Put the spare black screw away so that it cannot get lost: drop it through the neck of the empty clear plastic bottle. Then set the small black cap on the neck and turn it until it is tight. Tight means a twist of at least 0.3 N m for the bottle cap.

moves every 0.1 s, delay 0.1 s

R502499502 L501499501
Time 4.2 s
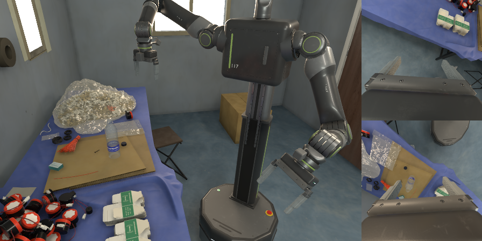C527 R459588540500600500582500443110e470505607 L571637391439578485458484589110e649616453

R500499502
R495498499497500501500
R486498494494499502500
R474499491491498503500
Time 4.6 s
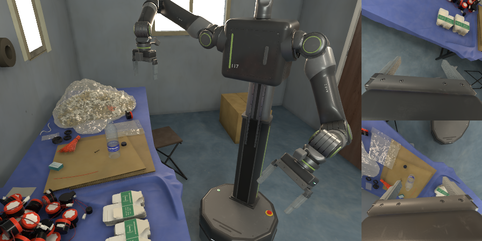C527 R457588538500600497582499443110e470506608 L571637391439578485458484589110e649616453

R464499489488497504500
R455500489485497506500e493539515 L501500500
R448502491484498507500e491547516
R442506495484499508500
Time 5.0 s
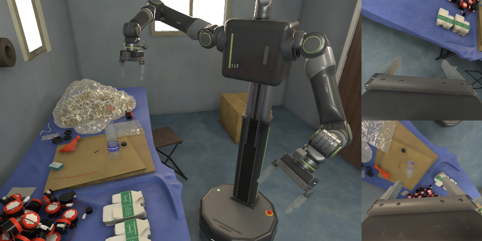C527 R439589533493597477585494448110e467516612 L571637391439578485458484589110e649616453

R440512501485500510500
R440519506486500510500
R444527510489501510500
R450536513492502509500
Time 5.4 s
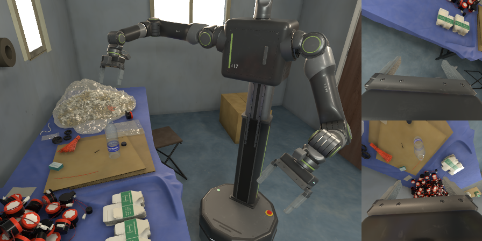C527 R411596533482588457586493450110e465538616 L571637391439578485458484589110e649616453

R458543515494502508500
R467548515496502506500
R477550513498501505500
R486547510500501503500
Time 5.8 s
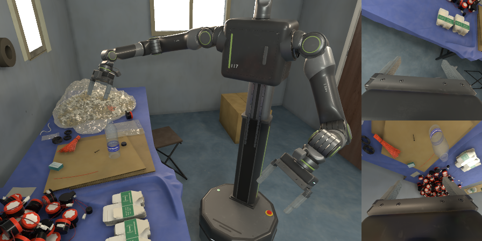C527 R393616539473582450585497448110e465563613 L571637391439578485457484589110e649616453

R492542508501501502500
R497533505
R500522503501500501500
R501510502
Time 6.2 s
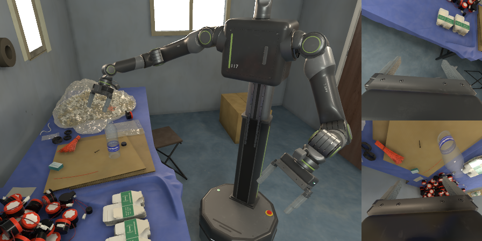C527 R389633542471582451585499448110e467578608 L571637391439578485457484589110e649616453

hold
hold
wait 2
R502498500
R503497501
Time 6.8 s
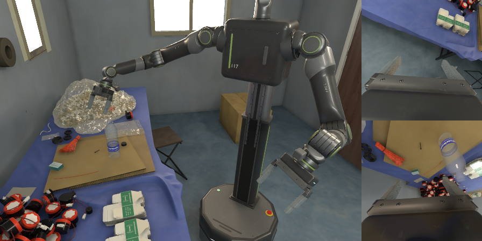C527 R389635542470582451585500448110e468580607 L571637391439578485457484589110e649616453

R503497501
hold
hold
hold
R502501500 L502502500
